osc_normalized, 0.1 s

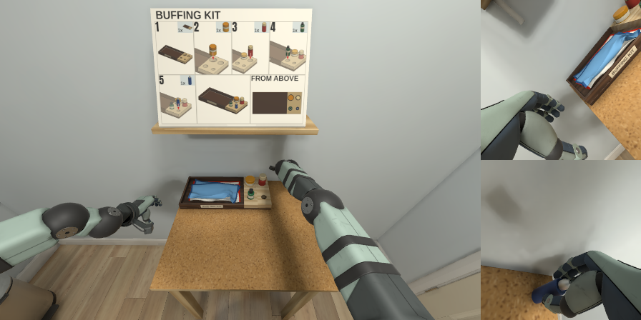R 727 -267 46, 9 -9 -99, 75 -65 13, 25, tips 13 19 104, 17 58 105, 3 56 105, -11 57 102. L 476 310 123, 18 -1 -98, -98 1 -18, 60, tips 13 -3 105, 18 -75 106, 3 -75 106, -11 -75 102. Base. Head 0 38. Camera 141 2 634, 79 0 -62, 0 -100 0

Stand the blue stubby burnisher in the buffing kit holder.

[-0.003, 0.000, -0.002, 0.000, 0.000, 0.000, 0.53, 0.000, 0.009, 0.000, 0.000, 0.000, 0.000, 0.000, -0.009, 0.000, 0.000, -0.009, 0.000, 0.000, 0.000, 0.000, 0.000, 0.000, 0.000, -0.47, 0.000, 0.000, 0.000, 0.000, 0.000, 0.000, 0.000, 0.000, 0.000, 0.000, 0.000, 0.000, 0.000, 0.000, 0.000, 0.000, 0.000]
